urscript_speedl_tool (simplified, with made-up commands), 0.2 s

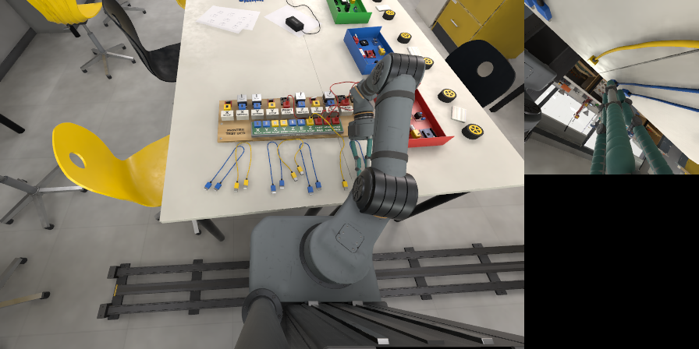R 371 670 333, 5 50 -86, -4 86 50, 18. Base. Head 0 63. Camera 699, 0 89 45, 100 0 0

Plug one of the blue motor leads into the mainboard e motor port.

speedl(in_tool([0.003, 0.023, 0.021, 0.02, 0.02, 0.02]), a=5)
rq_move(200)
set_base([0.000, 0.000, 0.00])
set_head([0.00, 0.00])
